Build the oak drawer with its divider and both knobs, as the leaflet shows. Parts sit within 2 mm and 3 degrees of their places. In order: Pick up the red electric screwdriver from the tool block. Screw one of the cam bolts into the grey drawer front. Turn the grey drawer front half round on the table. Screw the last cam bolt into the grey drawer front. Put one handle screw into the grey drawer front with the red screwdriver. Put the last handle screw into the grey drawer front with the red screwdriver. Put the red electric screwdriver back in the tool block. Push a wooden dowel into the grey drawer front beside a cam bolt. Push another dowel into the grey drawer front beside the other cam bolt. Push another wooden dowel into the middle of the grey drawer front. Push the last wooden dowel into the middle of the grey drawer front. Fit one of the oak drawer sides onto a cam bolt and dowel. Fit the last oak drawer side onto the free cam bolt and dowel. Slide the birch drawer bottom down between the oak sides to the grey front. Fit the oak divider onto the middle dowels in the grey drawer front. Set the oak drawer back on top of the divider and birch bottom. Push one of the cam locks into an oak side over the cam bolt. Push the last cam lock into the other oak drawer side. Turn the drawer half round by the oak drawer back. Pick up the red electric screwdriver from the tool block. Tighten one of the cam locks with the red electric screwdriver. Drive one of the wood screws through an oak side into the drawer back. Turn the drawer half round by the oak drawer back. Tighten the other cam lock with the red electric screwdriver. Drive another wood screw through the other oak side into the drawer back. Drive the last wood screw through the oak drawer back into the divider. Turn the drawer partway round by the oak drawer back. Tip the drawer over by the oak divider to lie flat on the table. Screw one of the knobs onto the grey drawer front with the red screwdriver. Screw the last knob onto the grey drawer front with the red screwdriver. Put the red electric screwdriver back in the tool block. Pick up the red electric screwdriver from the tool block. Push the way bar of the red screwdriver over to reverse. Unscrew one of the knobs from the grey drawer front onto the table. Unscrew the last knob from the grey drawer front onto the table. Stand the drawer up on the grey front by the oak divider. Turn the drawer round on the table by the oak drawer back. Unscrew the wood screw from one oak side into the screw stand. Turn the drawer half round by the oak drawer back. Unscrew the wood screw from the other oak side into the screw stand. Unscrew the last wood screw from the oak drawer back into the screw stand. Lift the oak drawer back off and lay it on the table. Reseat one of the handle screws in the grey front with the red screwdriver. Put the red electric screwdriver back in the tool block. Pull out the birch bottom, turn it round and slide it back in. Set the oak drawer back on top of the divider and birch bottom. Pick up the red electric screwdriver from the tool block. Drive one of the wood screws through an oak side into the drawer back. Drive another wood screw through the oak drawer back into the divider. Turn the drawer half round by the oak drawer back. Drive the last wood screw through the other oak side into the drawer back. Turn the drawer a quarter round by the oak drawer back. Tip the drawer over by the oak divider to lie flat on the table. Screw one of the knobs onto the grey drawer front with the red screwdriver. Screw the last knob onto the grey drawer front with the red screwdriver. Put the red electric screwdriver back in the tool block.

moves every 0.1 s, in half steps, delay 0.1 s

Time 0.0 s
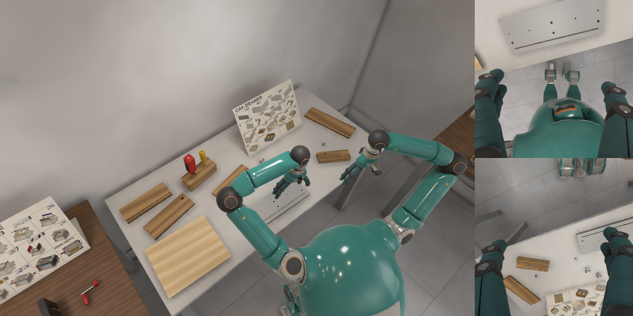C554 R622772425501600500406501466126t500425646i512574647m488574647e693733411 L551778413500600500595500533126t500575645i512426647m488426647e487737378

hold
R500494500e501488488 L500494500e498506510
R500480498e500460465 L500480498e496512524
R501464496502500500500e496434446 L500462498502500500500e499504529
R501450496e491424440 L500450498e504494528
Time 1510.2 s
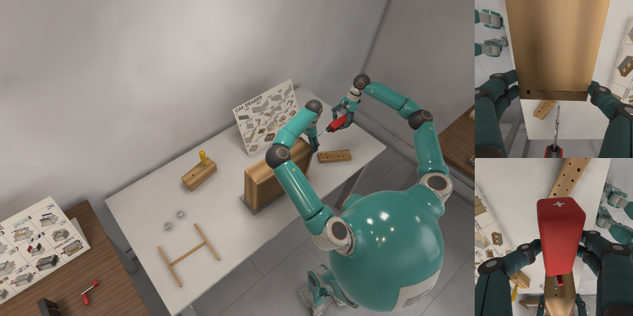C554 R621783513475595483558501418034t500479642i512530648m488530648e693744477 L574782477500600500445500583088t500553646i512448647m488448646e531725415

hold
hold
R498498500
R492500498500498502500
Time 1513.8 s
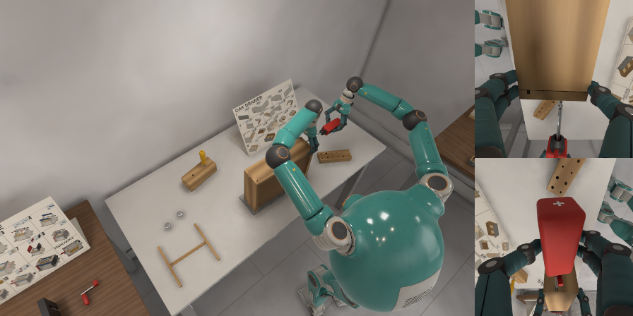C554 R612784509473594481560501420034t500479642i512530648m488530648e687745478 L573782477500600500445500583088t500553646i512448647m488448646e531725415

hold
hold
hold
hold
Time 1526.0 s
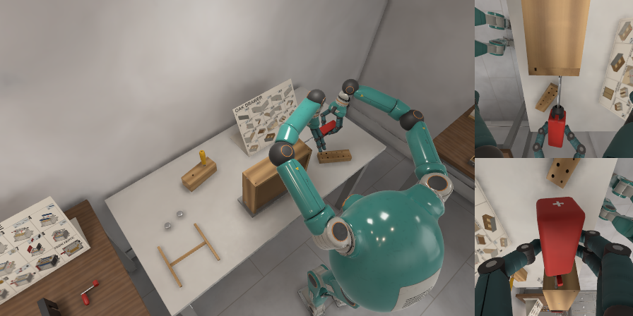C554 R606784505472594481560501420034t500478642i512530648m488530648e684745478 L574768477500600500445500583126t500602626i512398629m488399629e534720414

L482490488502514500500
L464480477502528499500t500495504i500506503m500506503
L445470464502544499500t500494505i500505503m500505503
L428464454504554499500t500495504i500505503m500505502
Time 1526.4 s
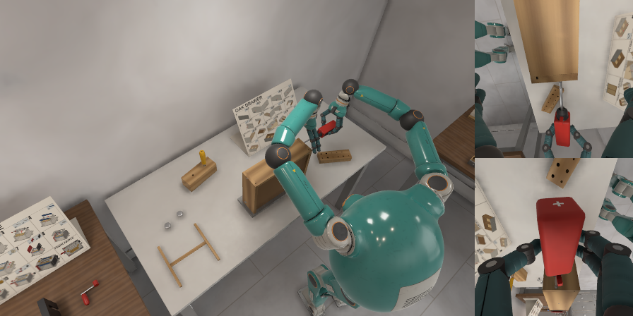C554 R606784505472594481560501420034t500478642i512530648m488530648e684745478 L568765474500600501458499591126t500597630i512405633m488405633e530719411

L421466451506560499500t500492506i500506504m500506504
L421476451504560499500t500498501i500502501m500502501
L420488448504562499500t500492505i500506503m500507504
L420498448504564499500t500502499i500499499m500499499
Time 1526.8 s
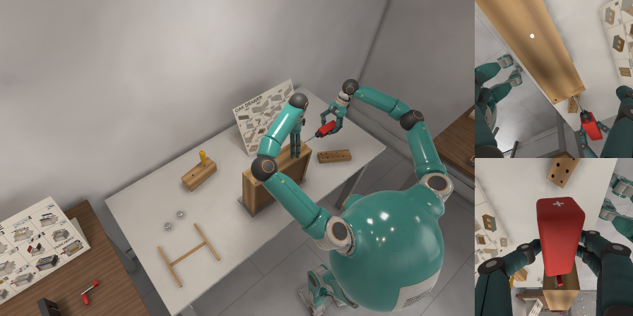C554 R606784505472594481560501420034t500478642i512530648m488530648e684745478 L552759463502600505501495600126t500590635i512410636m488410636e517720399

L418510448504566499500i500499499m500498499e449520430
L420522448504564499500e453522427
L422532449504562499500e458526426
L423540451504562499500
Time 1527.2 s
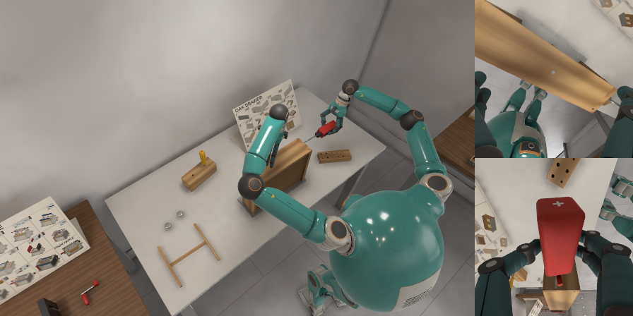C554 R606784505472594481560501420034t500478642i512530648m488530648e684746478 L534762452506600507547491588126t500592635i512410635m488410636e506724383

L425548454504560499500
L434546458504552499500
L453532471502536499500
L473518483502522500500
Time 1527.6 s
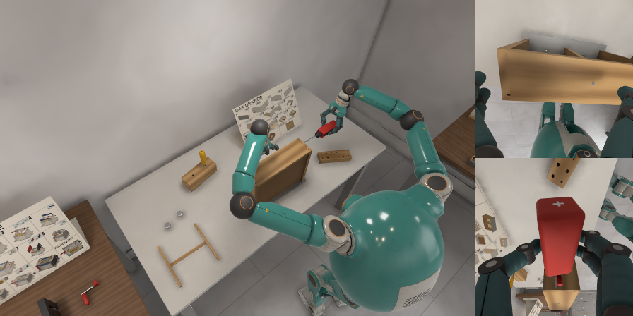C554 R606784505472594481560501420034t500478642i512530648m488530648e684746478 L521771444509599507575488565126t500592635i512409635m488409636e499731369

L489508493
L499502498500502500500
L500500500
hold
L500506500
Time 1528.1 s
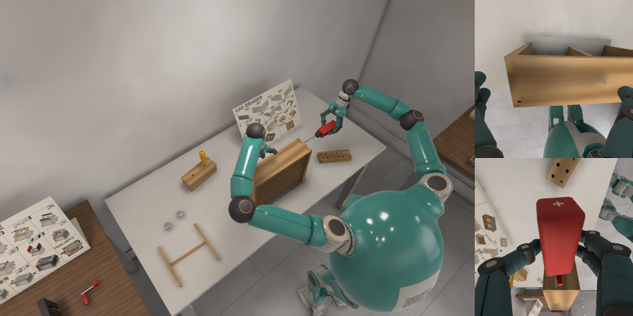C554 R606784505472594481560501420034t500478642i512530648m488530648e684746478 L518773442510599507581488557126t500592635i512409635m488409636e498732366

L500516498
L503530497
L507544497
L508548500
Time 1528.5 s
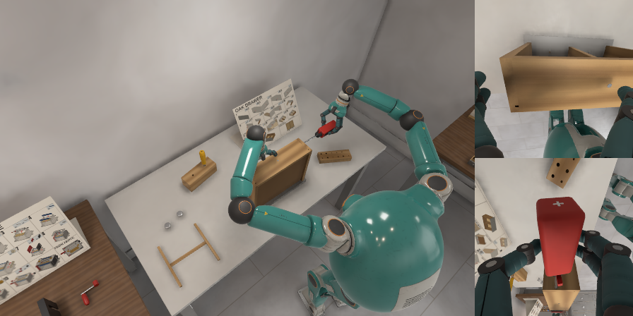C554 R606784505472594481560501420034t500478642i512530648m488530648e684746478 L518778442510599507581488557126t500592635i512409635m488409636e497733365

L508542502
L505530503
L504524501
L502522499
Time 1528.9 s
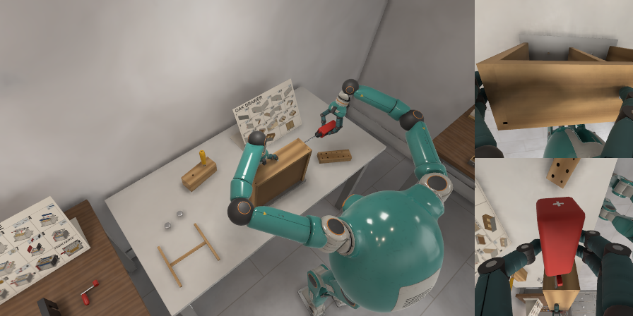C554 R606784505472594481560501420034t500478642i512530648m488530648e684746478 L520785443510599508581487557126t500594633i512409635m488409636e497735365

L500522498t500497502
L500520498495500503500t500495503
L500518498t500494504
Lt500492506
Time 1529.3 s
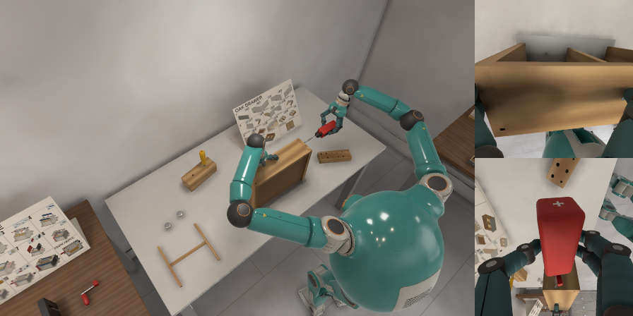C554 R606784505472594481560501420034t500478642i512530648m488530648e684746478 L520787442513599510581484557126t500597630i512409635m488409635e496736364

Lt500491507
Lt500490507
R495496497 Lt500489508
R489496493 Lt500488508
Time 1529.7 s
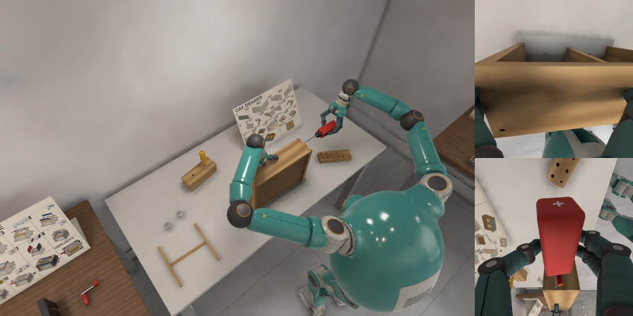C554 R606784505472594481560501420034t500478642i512530648m488530648e684746478 L520787442513599510581483557126t500596631i512409635m488409635e496736364

R484496490 Lt500488509
R480496487 Lt500487509m500501501
R479496485 L500516500t500487509i500500501
R477496484 Lt500487508
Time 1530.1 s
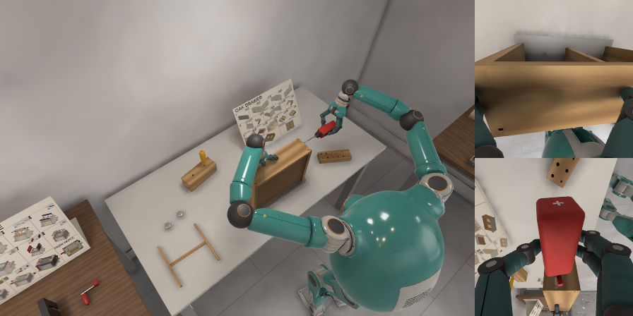C554 R606784504473594481560501420034t500478642i512530648m488530648e683746478 L520786443514598511580483557126t500594633i512408635m488407634e496736363

R475496484 Li500502502m500504502
R473494483
R474494481 Lt500488508i500504503m500505503
Lt500488508i500505503m500505503
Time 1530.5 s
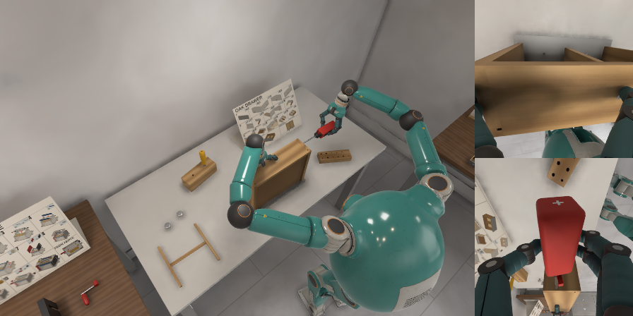C554 R605784504473595482560502420034t500478642i512530648m488530648e683746478 L519786442514598511580482557126t500593634i512406634m488407634e496736363

R475496482 Li500506504
R474496481 Lt500488507m500506504
Li500507504
R472496479
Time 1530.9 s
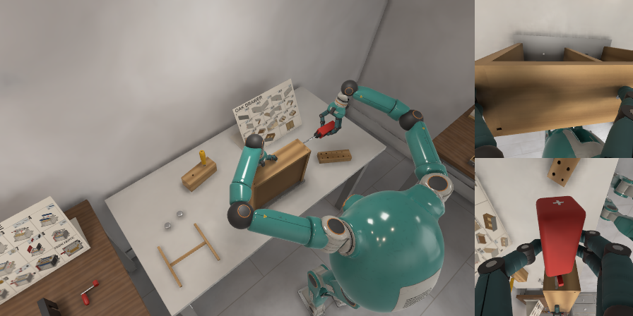C554 R604784504473595483560503420034t500479642i512530648m488530648e683745478 L519786442514598511580482557126t500592635i512406634m488407634e496736362

Li500508505m500507505
Lm500508505
R474496481 Li500508505
Li500509506m500509506
R472496479 Lm500510506
Li500510506
Lm500511507
Li500511506
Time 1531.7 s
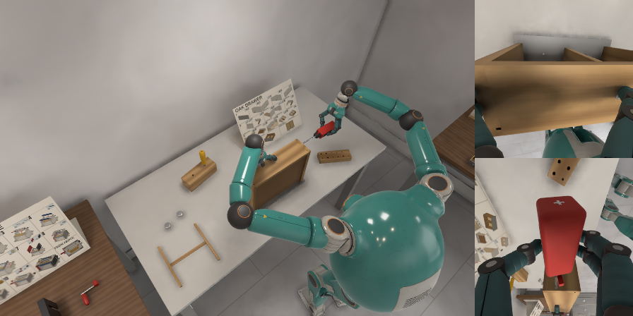C554 R604784504473595483560503420034t500479642i512530648m488531648e683745478 L519786442514598511580482557126t500592635i512407634m488407634e496736362

hold
R475498482 Li500510506m500511507
R479498485 Li500510506m500512507
R484498488
R488498491 Lm500512507
R495498497 Li500510506m500512507
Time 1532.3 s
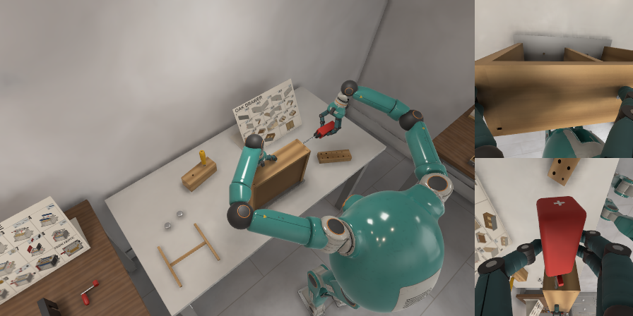C554 R604784504472595483560503420034t500479642i512530648m488530648e683745478 L519786442514598511580483557126t500592634i512409635m488408635e496736362

R503498503 Lt500488507m500512507
R514500509 Li500510506
R525500516 Li500509506
R525500518
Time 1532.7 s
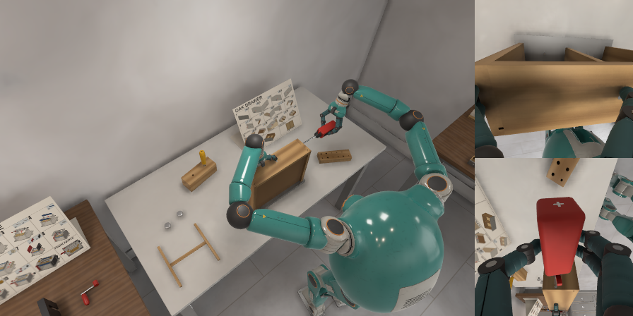C554 R606784505472594481560502420035t500478642i512530648m488530648e684746478 L519786442513599511581483557126t500594633i512411636m488410636e496736363

R513500513 Lt500486508
Lt500485508i500507504m500509505
Ri500461483m500461483 Lm500508505
Lt500484509m500507504
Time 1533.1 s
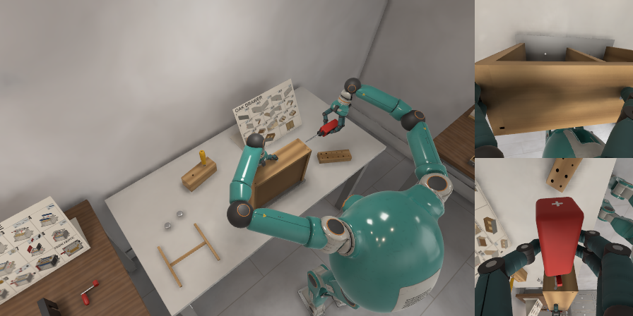C554 R609784507472594480560501420035t500478643i512529647m488530648e685746478 L519786442512599510581484557126t500594633i512411637m488412637e496736364

Lt500483510i500505503
Lm500506504
Lt500482511i500504503
Lt500481511i500504502m500505503
Lt500480511i500504502m500505503
Lt500480511i500503502
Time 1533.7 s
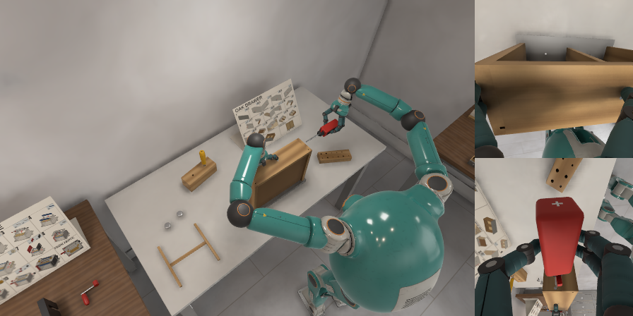C554 R609784507473594480560501420035t500478642i512530647m488530648e685746478 L520786443512599510581484557126t500594633i512411637m488411637e496736364

Lm500504503
Lt500479512
L499516498i500503502m500504503
L497510495t500478512m500505503
L493498494m500505502
R500498502 L492480492i500502501
L490464491t500484507i500500499m500502500e506482510
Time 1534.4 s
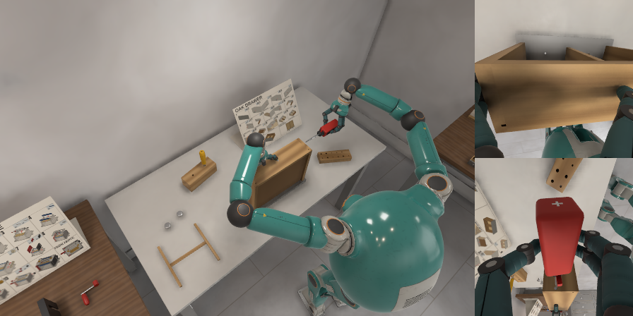C554 R609784507473594480560501420035t500478642i512530647m488530648e685746478 L520785443513599510581484557126t500591635i512411637m488411637e496736364

Rt500539477 L489452493t500491503i500497498m500496498e506478508
L495452497t500506497
R500504500 L499466498t500516493m500496498
L498480500t500516492
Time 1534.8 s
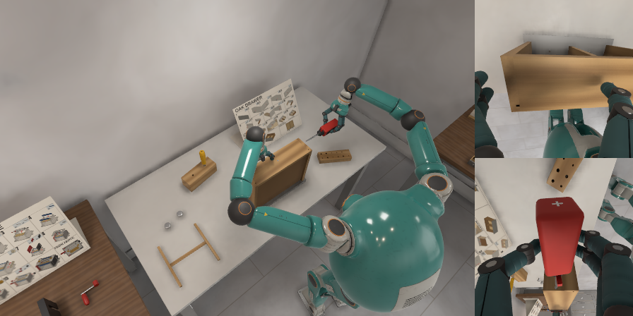C554 R609784507473594480560501420035t500478642i512530647m488530648e685746478 L518776441510599507581487557126t500575643i512410636m488411637e497733365

Lt500511493
Lt500505496
hold
hold
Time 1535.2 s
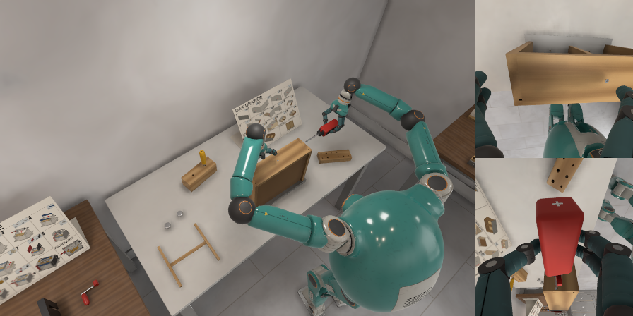C554 R609784507473594480560501420035t500478642i512530647m488530648e685746478 L517773441510599507581488557126t500591635i512410636m488410636e498732365

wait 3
L500502500
hold
L500502500
hold
hold
Lt500498503i500502502m500502502
Lt500492507i500508506m500508506
Lt500487509i500513509m500513509
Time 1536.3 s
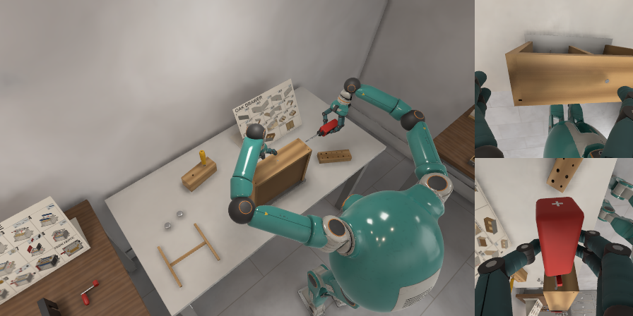C554 R609784507473594480560501420035t500478642i512530647m488530648e685746478 L517773441510599507581488557126t500591635i512410636m488410636e498732365

Lt500486509i500514509m500514509
Lt500490505
Li500506503m500506503
hold
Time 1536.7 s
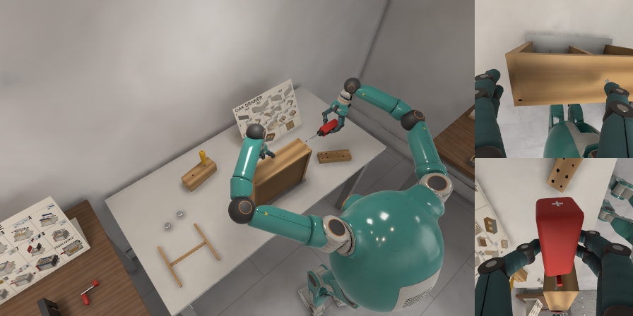C554 R609784507473594480560501420035t500478642i512530647m488530648e685746478 L517773441510599507581488557126t500577645i512423646m488423645e498732365

hold
R509498506 L503500503500506500500t500495500i500505500m500506500
R520500511500500502500 L507498504500516502500t500491501i500507501m500507501
R530506513503496513500 L517496508500532502500t500488504i500510503m500509503
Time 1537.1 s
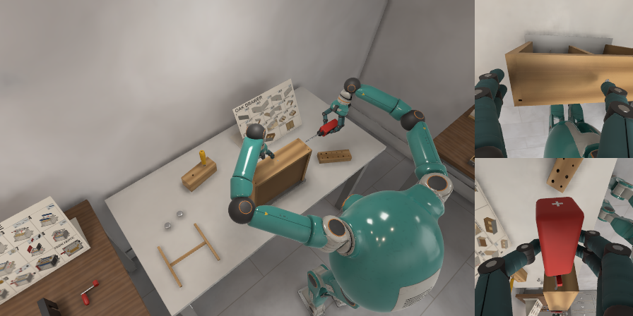C554 R609784507473594480561501420035t500478642i512530647m488530648e685746478 L518773441510599507582488556126t500574645i512427647m488427647e498732365

R535514510504490526500 L523494514501546504500t500500499i500501500m500502500
R536520502509486539500 L527494517501552504500t500500499i500502499m500502499
R535522492513482548500 L527494517501554504500i500500498
R538516488521482550500 L527494515501558504500t500498499i500502499m500502499
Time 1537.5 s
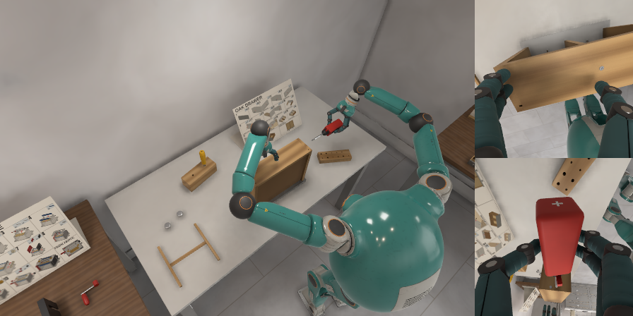C554 R615787509458589482564515425035t500478642i512530647m488530648e699751477 L522772444509600504595490529116t500567646i512434648m488434648e498732371

R543508492528486548500 L529494515501558504500t500496500i500501500m500502500e511496533
R552498498535490545500 L529494515501556504500t500477503i500517503m500517503e512492529
R559492502540494540500 L527494515501556504500t500499500i500502500m500501500
R567486505545498535500 L527494515501558504500t500491501i500508501m500508501
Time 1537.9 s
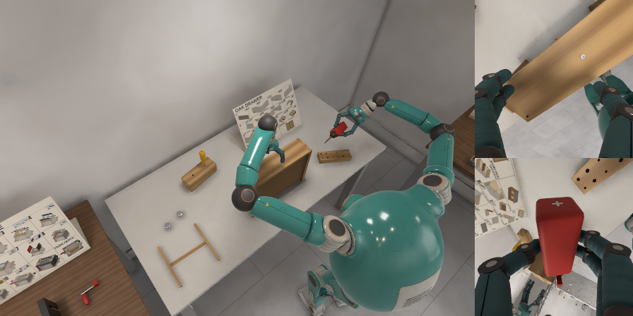C554 R624789508431572493560552439035t500478642i512530647m488530648e723759468 L528771447507600502599494487104t500560647i512438648m488439648e501732377

R570478506551500528500 L527492517501556504500t500510498i500493498m500493498
R574472509555502519500 L527494517501556504500t500507498
R573470511556504513500 L527494515501554504500
R567468512552504506500 L526494512501550504500
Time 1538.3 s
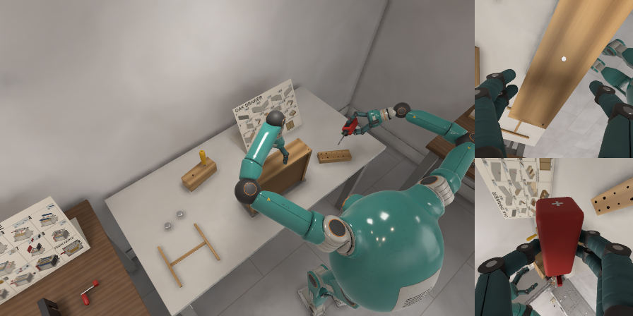C554 R639784510418554516547581465035t500478642i512530647m488530648e744756452 L534769450503600500584497446104t500561647i512439647m488440647e503732384

R561468512549506501500e531424437 L522496511499544504500
R549470511544506498500e514414448 L514496509500532502500
R537476509536504494500 L509498506500520502500
R527480506531502491500t500539476 L503498503502510500500
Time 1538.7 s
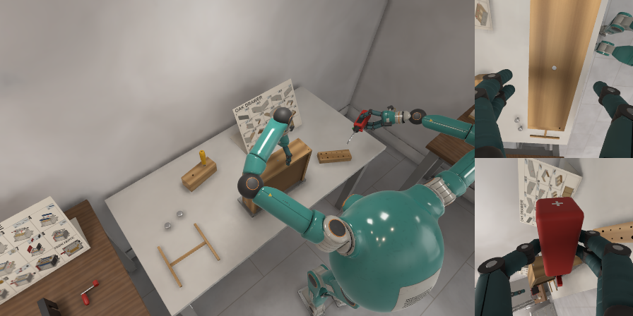C554 R651778513418543537544590495035t500478642i512530647m488530648e751741438 L539769453501600500563499422109t500564645i512437647m488437647e505732389

R527482506531502491500 L504500501500508500500
R531476509536504488500
R532468512545504482500 L502500500500502500500
R528470511551502475500
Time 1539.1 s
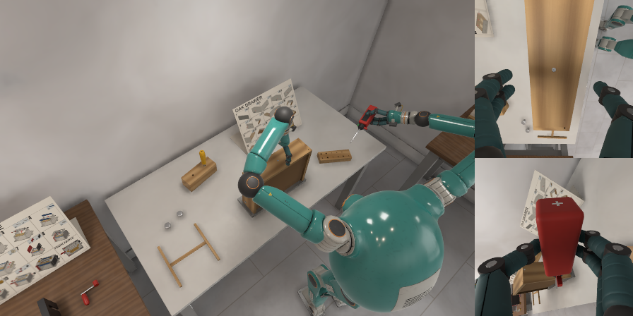C554 R658773515422538549551585515034t500478642i512530647m488530648e750728432 L539768453500600500558500418109t500564645i512437647m488437647e506732390

R521470509552502469500 L500500500
R510474511549500466500
R502480511547500464500
R493488511544498461500
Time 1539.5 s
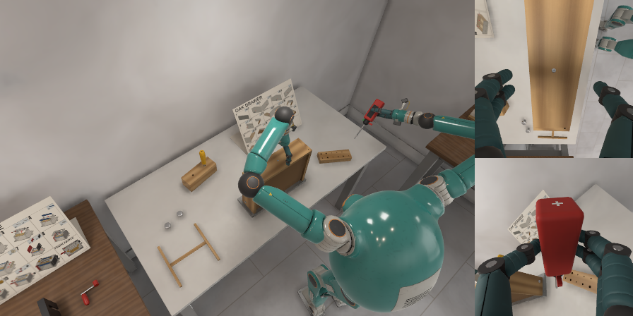C554 R663768517429533563565565539034t500478642i512530647m488530648e751726427 L540768453500600500558500418109t500564645i512437647m488437647e506732390

R486494509543496459500
R482502508541494458500
R476508505536494461500
R479508503528494468500
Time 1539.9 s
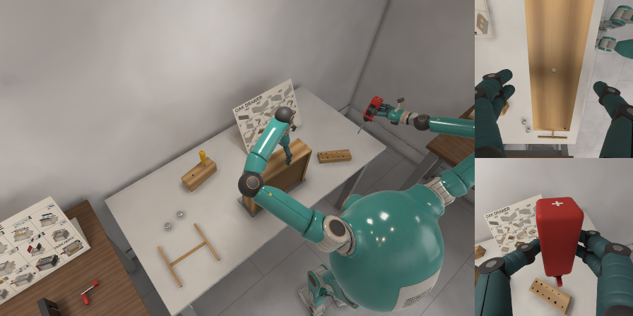C554 R661766520438531572578527556034t500478642i512530647m488530648e748723430 L539768453500600500558500418109t500564645i512437647m488437647e506732390

R483506502518496475500
R489500502511498486500e486488509
R494500499505498495500e493494504
R498498500
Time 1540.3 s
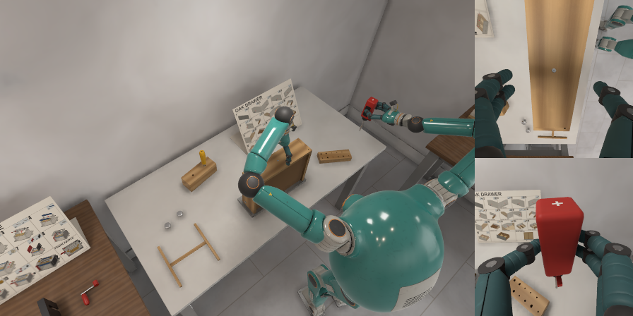C554 R657768521442531575579497561034t500478642i512530647m488530648e745722433 L539768453500600500558500418109t500564645i512437647m488437647e506732390

hold
hold
hold
hold
R500496498 L500498498
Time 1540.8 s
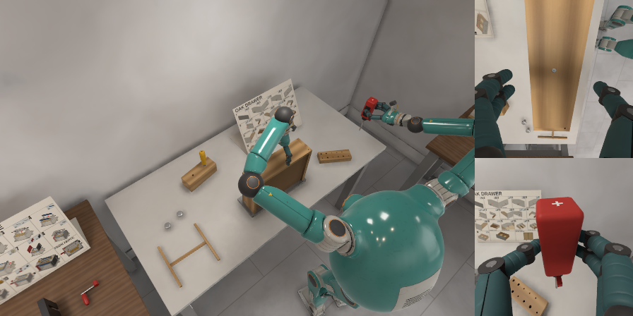C554 R657768521442531575578497562034t500478642i512530647m488530648e745722434 L539768453500600500558500418109t500564645i512437647m488437647e506732390

hold
hold
L500498500
hold
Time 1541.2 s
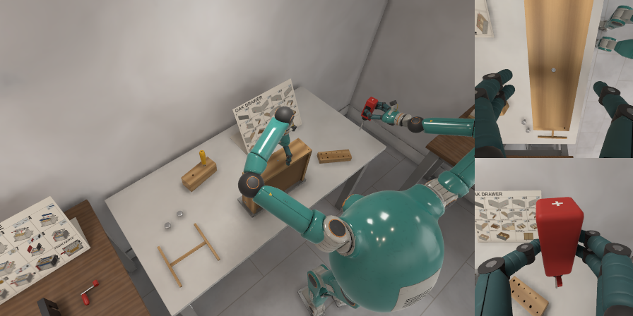C554 R657768520442531575578497562034t500478642i512530647m488530648e745721433 L539768453500600500558500418109t500564645i512437647m488437647e506732390

L500502500t500498500
L500510500i500502500m500502500
L502522499t500499500
L504536499
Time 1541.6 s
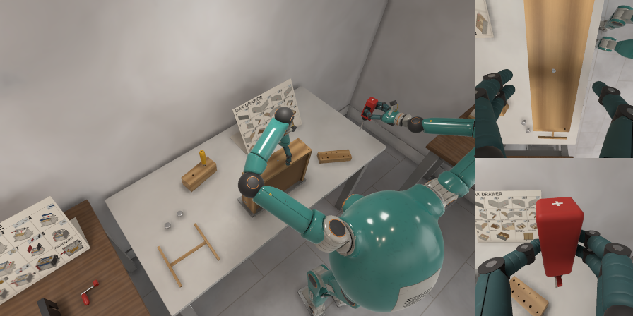C554 R657768520442531575578497562034t500478642i512530647m488530648e745721433 L540769453500600500558500418107t500562645i512438647m488438647e506732390

L504548499
L504548501e495512497
Rt500540475i500461484m500461484 L502540500
R500498498 L502526500
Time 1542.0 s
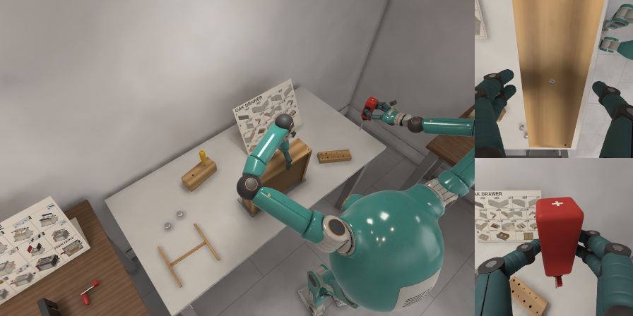C554 R657768520442531575578497562034t500478642i512530647m488530648e745721433 L540779454500600500558500418106t500562645i512439647m488439647e505735389

L500516498
hold
L500502500
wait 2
Lt500497500i500504500m500504500
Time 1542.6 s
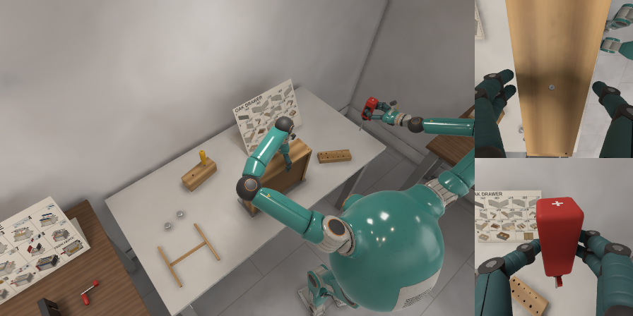C554 R657768520442531575578497562034t500478642i512530647m488530648e745721433 L541782454500600500558500418106t500562645i512439647m488439647e504737389

Lt500489500i500511500m500512500
Lt500489500i500511500m500512500
Lt500491500i500511500m500512500
Lt500496501i500506500m500506500
Lt500476500i500520500m500521500
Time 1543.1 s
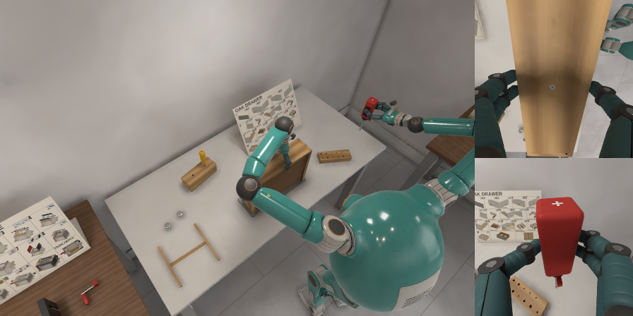C554 R657768520442531575578497562034t500478642i512530647m488530648e745721433 L541782454500600500558500418091t500555645i512446647m488447646e504737389

Lt500457494i500535497m500535497
Lt500451490i500540495m500541495
L500500498t500450488i500543492m500544492
Lt500449486
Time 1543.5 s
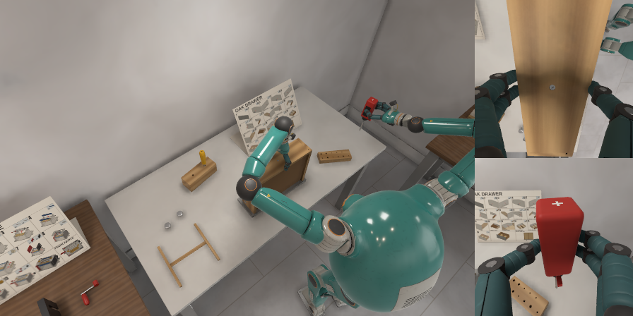C554 R657768520442531575578497562034t500478642i512530647m488530648e745721433 L541782454500600500558500418088t500553646i512448647m488448647e504737389

Li500543492
Lt500449487
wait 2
L500500500500494502500
L500500502500484502500
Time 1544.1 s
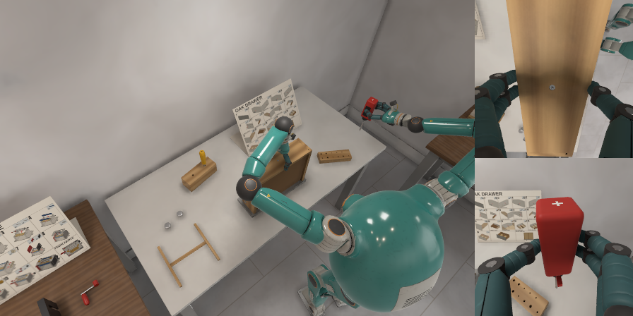C554 R657768520442531575578497562034t500478642i512530647m488530648e745721433 L541782454500600500558500419087t500553645i512448647m488448647e504737389

L497500505500470500500
L496500509502454500500
L495500511502446500500
L495498513500442500500
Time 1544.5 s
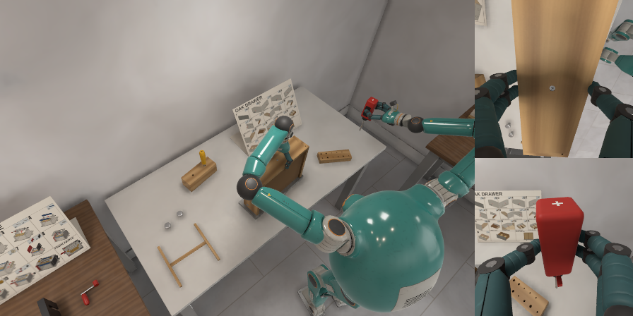C554 R657768520442531575578497562034t500478642i512530647m488530648e745721433 L540782455500600500571500430088t500553645i512449647m488448646e504737390

L495498513500440500500
L495498513500438500500
L493498513500438500500
L493498513500440500500
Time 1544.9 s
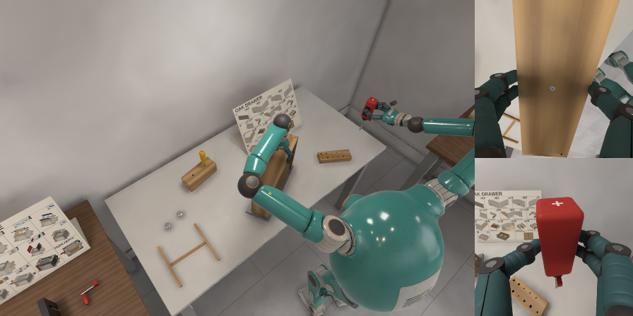C554 R657768520442531575578497562034t500478642i512530647m488530648e745721433 L539782457500600500592500461088t500553645i512449646m488448646e505736392

L495500511502440500500e505490505
L495500513502438500500e505488503
L493498513500438500500
L491498512500438500500
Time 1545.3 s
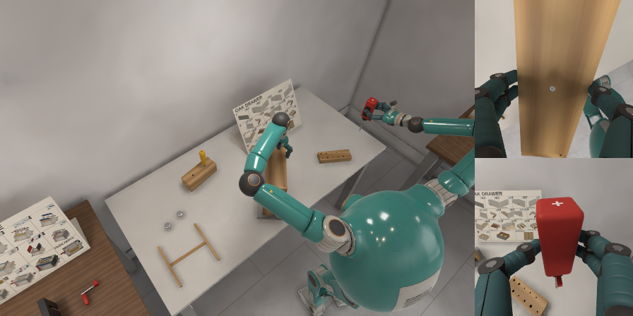C554 R657768520442531575578497562034t500478642i512530647m488530648e745721433 L538782460500600500600500505088t500553645i512449646m488448646e506735393

Rt500540474m500461485 L491500512500438500500
L491500512500440500500
L491498512500440500500
L491498510500444502500
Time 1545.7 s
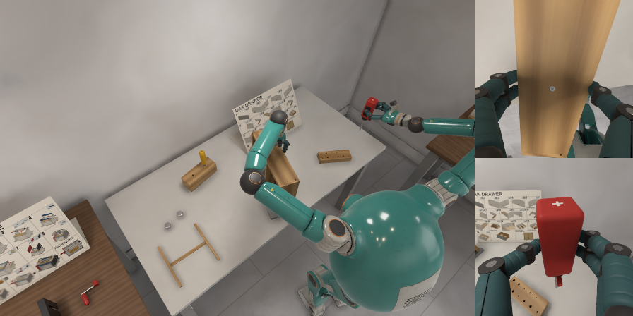C554 R657768520442531575578497562034t500478642i512530647m488530648e745721433 L536782463500600500591500542088t500553645i512449646m488448646e508734394

L492500508500456502500
L495498505500470500500
L497498503500484500500
L500500502500494500500
